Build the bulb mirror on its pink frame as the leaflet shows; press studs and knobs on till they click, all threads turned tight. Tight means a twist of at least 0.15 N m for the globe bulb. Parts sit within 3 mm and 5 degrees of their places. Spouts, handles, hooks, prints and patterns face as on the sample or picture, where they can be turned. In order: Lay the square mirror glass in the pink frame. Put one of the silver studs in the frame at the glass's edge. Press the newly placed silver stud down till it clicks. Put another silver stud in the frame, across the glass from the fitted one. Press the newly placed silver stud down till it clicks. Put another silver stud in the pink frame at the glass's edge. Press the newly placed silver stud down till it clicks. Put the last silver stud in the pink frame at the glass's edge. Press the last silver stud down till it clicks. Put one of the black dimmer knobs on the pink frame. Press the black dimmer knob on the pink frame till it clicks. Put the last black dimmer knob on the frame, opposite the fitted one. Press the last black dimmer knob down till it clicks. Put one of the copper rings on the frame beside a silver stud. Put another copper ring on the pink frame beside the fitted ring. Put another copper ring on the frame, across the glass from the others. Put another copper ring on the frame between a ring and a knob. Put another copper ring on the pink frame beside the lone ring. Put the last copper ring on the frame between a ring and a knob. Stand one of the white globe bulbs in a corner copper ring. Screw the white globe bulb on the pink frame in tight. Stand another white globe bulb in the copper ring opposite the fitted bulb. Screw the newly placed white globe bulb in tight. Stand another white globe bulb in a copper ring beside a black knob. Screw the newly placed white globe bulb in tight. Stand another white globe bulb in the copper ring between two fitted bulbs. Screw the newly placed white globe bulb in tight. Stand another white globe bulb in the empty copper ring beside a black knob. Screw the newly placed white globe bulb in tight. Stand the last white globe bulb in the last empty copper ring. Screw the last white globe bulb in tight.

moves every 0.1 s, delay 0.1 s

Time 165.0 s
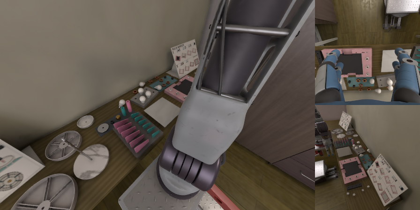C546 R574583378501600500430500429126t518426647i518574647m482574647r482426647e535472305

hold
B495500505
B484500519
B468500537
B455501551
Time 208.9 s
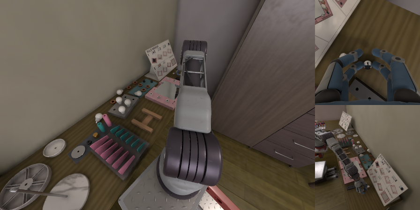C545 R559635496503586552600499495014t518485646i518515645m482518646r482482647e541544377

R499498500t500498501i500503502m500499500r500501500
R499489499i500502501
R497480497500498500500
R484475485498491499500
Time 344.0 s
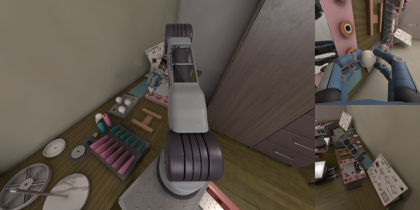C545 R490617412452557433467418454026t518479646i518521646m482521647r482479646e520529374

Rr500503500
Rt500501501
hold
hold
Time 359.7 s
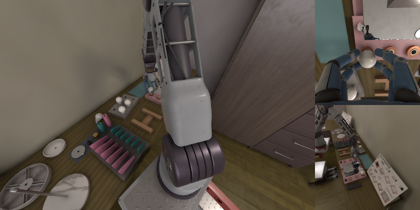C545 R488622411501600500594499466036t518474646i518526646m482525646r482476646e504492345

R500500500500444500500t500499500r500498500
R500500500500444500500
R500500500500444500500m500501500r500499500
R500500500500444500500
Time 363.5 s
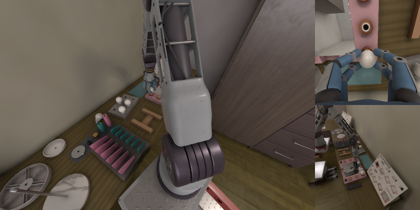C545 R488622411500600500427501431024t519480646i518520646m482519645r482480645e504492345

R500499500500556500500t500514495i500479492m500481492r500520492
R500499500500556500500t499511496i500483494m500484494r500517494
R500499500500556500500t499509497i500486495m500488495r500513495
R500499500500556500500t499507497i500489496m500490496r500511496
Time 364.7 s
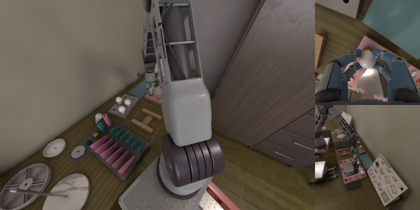C545 R488622411501600500531499595024t519480646i518520646m482519645r482480646e504492345

R499500500500556500500i500490497m500491497r500510497
R500499500500556500500
R500499500501556500500t499506498i500491497m500492497r500509497
R499500500501556500500
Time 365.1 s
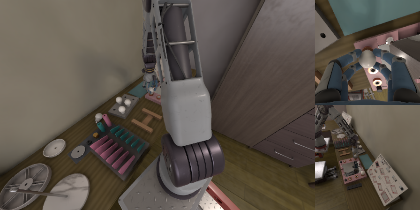C545 R488622411501600500587500550024t519480646i518520646m482519646r482480646e504492345

R499500500500556500500t500505498r500508497
R500499500500556500500
R500499501500556500500t500506498i500490496m500491497r500509497
R500500501500556500500i500488496m500490497r500511497
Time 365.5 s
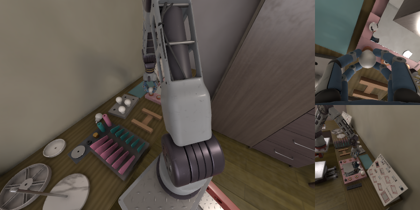C545 R488622411501600500595499469025t519480646i518520646m482519645r482480645e504492345

R500500500500557500500t499508497i500487495m500488496r500512496
R500499500500553500500
R500499500500533500500t500507498
hold
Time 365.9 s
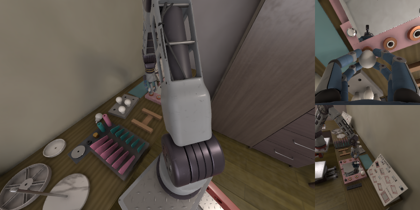C545 R488622411500600500545500411024t518480646i518520645m482519645r482481645e504492345

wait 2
Ri500488497m500490497r500511497
hold
Rt499506498i501490497r501510497
Rm501491497r501509497
Rt499505498i501491497m501492497r501508497
Rt500504499i501492497m501493498
Rm501494498r501507498
Rt500503499i500494498m500495498r500505498
Rt500501500i500498500m500498500r500502500
Rt499500500i500500501m500501500r500499500
R500499500500499500500t500499500i500501500
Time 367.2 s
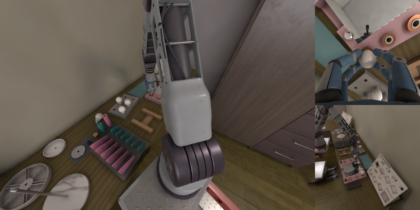C545 R488622411500600500542500409026t519479646i518521646m482520646r482479646e504492345

R500499500500494500500r500499500
R500499500500475500500t500499500i500501500m500501500r500499500
R500500500500456500500t500497500i500503500m500503500r500497500
R500500501500447500500t499495500i500504500m500504500r500496500
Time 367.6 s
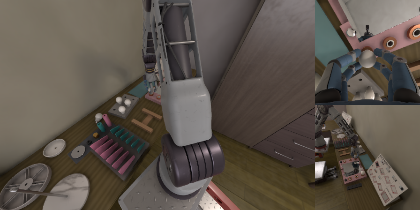C545 R488622411501600500571500430030t519477646i518523647m482522646r482477646e504492345

R500500500500445500500i500503499m500504499
R501500500500445500500t500499500m500502500r500499500
R500500500500445500500i500501500r500499500
R500500500500445500500t501500500m500501501r500499500
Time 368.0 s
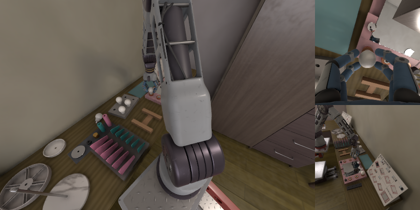C545 R488622411501600500600499505036t518474646i518526646m482525646r482475646e504492345

R500500500500445500500t500499500i500501501m500501501
R500500500500445500500r500499500
R500500500500445500500m500501500
R500500500500445500500
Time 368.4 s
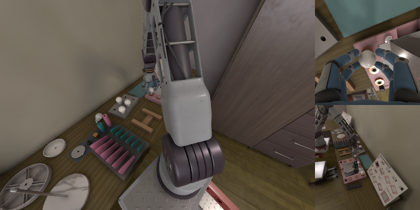C545 R488622411501600500564499577038t519473646i518527647m482526647r482474646e504492345

R500500500500445500500r500499500
R500500500500445500500
R500500500499445500500
R500500500499445500500
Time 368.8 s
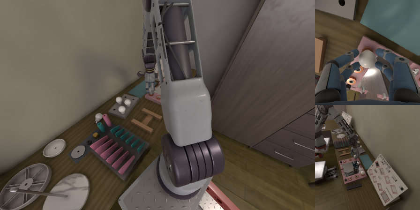C545 R488622411501600500487500599038t519473646i518527647m482527646r482473646e504492345

R500500500500445500500
R500500500500445500500
R500500500500445500500
R500500500500445500500
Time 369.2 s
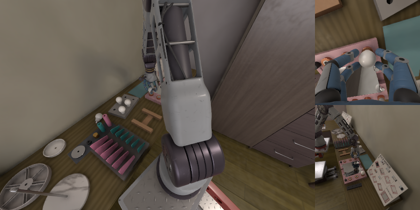C545 R488622411501600500418500557038t519473646i518527647m482527646r482473646e504492345

R500500500500449500500
R500500500500468500500
R500500500500488500500
hold
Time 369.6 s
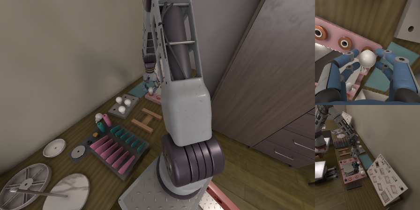C545 R488622411501600500401501511038t519473646i518527647m482527646r482473646e504492345

hold
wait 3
R500501500
hold
hold
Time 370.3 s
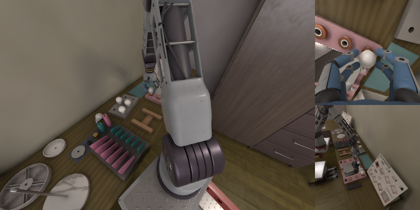C545 R488622411501600500401501511038t519473646i518527647m482527646r482473646e504492345

hold
Rt500503500i500496500m500497500r500503500
R500500500500501500500t500504500i500495500m500496500r500504500
R500500500500502500500t500504500i500495500m500496500r500504500
R500500500500505500500t500504500i500496500m500496500r500504500
R500500500500522500500t500501500i500499500m500499500r500501500
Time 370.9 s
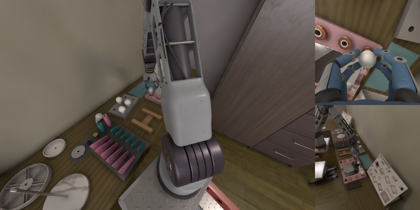C545 R488622411501600500401501515029t519477646i518522647m482523646r482477646e504492345

R500500500500541500500t500511497i500483494m500484495r500515495
R500500500500549500500t500516494i500475490m500476491r500523491
R500500500500551500500t500517493i500475489m500476490r500524490
R500499500500551500500
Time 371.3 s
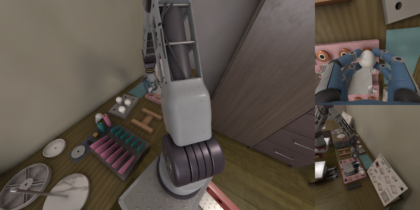C545 R488622411501600500440500580022t519481645i518518646m482519646r482481645e504492345

R500499500500551500500r500522491
R500499500500551500500m500479491
R500499500500551500500t499514495i500479491m500480492r500520492
R500499500500550500500t499512496i500480492m500481493r500519493
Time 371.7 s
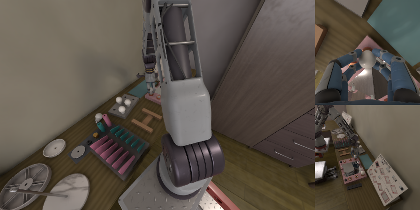C545 R488623411501600500502500600021t519481645i518518646m482519645r482481645e504492346

R500499499500550500500i500481492m500482493r500518493
R500499499500551500500t500509496i500485494m500486495r500514495
R500499500500551500500t500507497i500488495m500489496r500511496
R500499500500551500500t500508497i500487495m500488495r500512496
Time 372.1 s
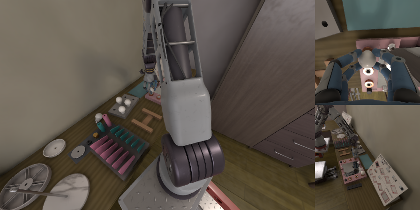C545 R488623411501600500570500571022t519480646i518519646m482519646r482480645e504492346

R500499500500549500500t500510497i500484494m500485495r500515495
R500499500500537500500t499513495i500480492m500481492r500519493
R500499500500524500500t499511496i500483493m500484494r500516494
R500499500501519500500t499508497i500487495m500488496r500512496
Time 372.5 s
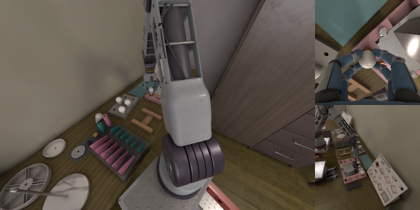C545 R488623411500600500598500519022t519481646i518519646m482519645r482480645e504493346

R500499500501518500500i500487496
R500499500500517500500t500507498i500488496r500511497
R500499500500517500500m500488496
R500499500500518500500
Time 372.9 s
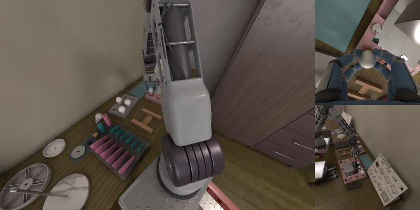C545 R488623411500600500600500496023t519480646i518519646m482519646r482480646e504492346

R500499500500518500500
R500499500500517500500i500488496m500489496r500511496
R500499500500517500500i500489496m500490496
R500499500500518500500t499507498m500490497r500510497
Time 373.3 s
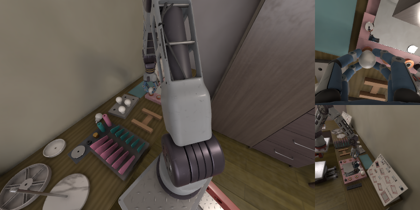C545 R488623411500600500595500469023t519480646i518519646m482520646r482480646e504492346

R500499500500518499500
R500499500500517499500
R500500500500517500500t500506498i500490497m500490497r500509497
R500500500500517500500
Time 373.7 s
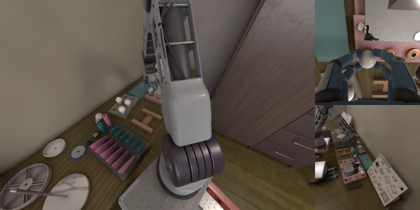C545 R488623411501600500584500445023t518480646i518519646m482520646r482480646e504492346

R500499500500518500500m500491497
R500499500500518500500t500507497i500489496m500489496r500510496
R500500500500518500500t500508497i500487496m500488496r500512496
R500500500500517500500t500509497i500486495m500486495r500513496
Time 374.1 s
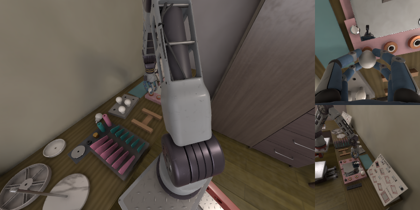C545 R488623411501600500566500425022t519480646i518519646m482520646r482480645e504492346

R500499500500517500500t499510496i500484494m500484494r500514495
R500499500500513500500t499511496r500515495
R500499500500509500500
R500499500500507500500t500510496
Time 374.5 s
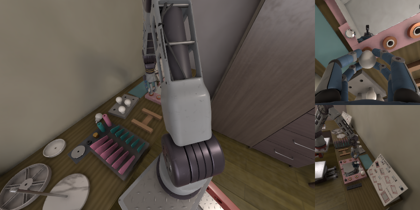C545 R488623411500600500550500413022t518481646i518518646m482519646r482481645e504492346

R500499500500506500500i500485494r500514495
R500499500500506500500
R500499500500507500500
hold
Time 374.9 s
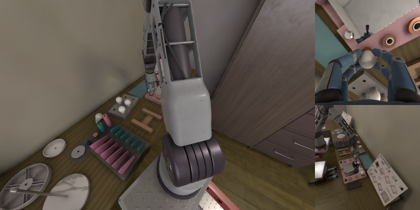C545 R488623411500600500543500410021t519481646i518518646m482519646r482481645e504492346

R500500500500498500500
hold
hold
hold
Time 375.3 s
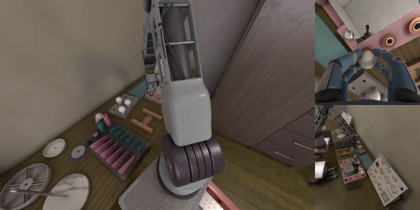C545 R488623411500600500546500411024t519479646i518520646m482521646r482480646e504492346

hold
Rt500506498i500491497m500491497r500509497
Rt500501500i500498500m500498500r500502500
Rt500499500i500501500m500501500r500499500
hold
Rt500499500i500501500m500501500r500499500
Ri500501500r500499500
Rt500496500i500504500m500504500r500496500
Rt500493500i500508500m500506500r500494500
Rt499493500i500509500m500507500r500493500
Rt499497500i500505500m500504500r500496500
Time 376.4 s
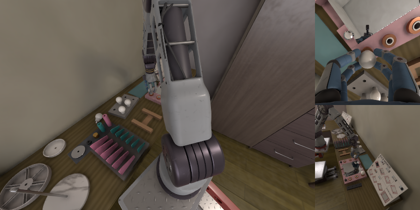C545 R488623411500600500545500411038t519473646i518527646m482526646r482474646e504492346

Rt500500501r500498501
Rm500500501
Ri500499500
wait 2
R500486500
R496474498499499500500
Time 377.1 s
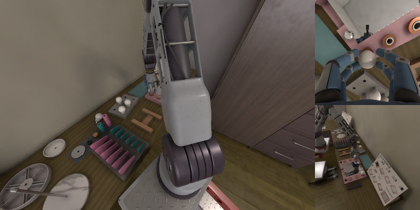C545 R488622411501600500545500411039t519473647i518528646m482528647r482472647e504491345

R478474488496494502500
R458483478491488504500
R447489472489485505500t500499500
R444495470488484506500
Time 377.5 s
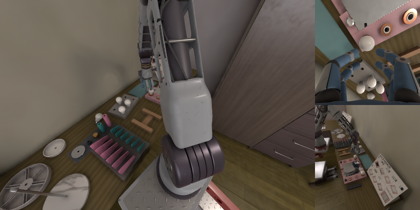C545 R476613404497600491555494417039t519473647i518528646m482528647r482472647e499489340

R442498469488484507500
R442500469488484508500
R442501469488485509500
R442501469489485509500
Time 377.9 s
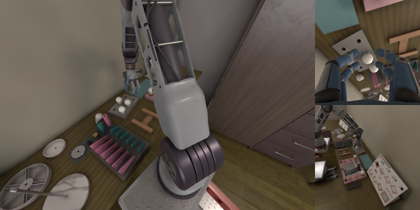C545 R451612390492596473574488434040t519472647i518528646m482528647r482472647e488493340

R442502469489485510500
R443505469489486511500
R446516471490487511500
R449526472491488511500
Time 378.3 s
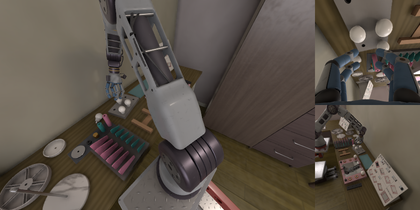C545 R426613376487589456588490454040t519472647i518528646m482528647r482472647e475501342

R455532476492489510500
R463533480493492509500
R477528484496495506500
R489519489
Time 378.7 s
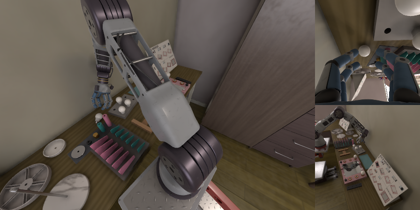C545 R408626365483581444595498468040t519472647i518528646m482528647r482472647e464514345

R496509494
hold
hold
hold
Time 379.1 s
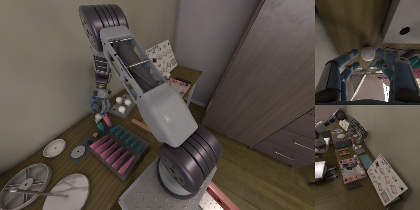C545 R406630363483581444595499469040t519472647i518528646m482528647r482472647e463515345

hold
R500506496
R499511491499500500500
R498513489
R498512491
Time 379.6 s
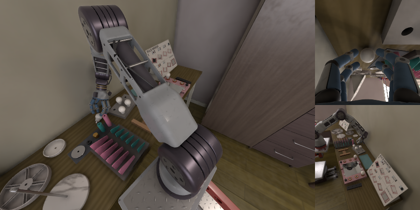C545 R406634360483580443595499469040t519472647i518528646m482528647r482472647e461516345

R498508494
R499503498
hold
hold
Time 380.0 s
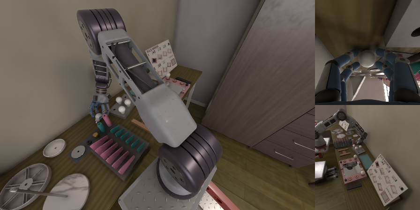C545 R405636359483580443595499469040t519472647i518528646m482528647r482472647e460517345

Rt500504500i500497500m500496500r500504500
Rt500506500i500495500m500494500r500505500
Rr500505500
Rt500504500i500496500m500496500r500505500
Rt500507498i500492498m500490497r500509497
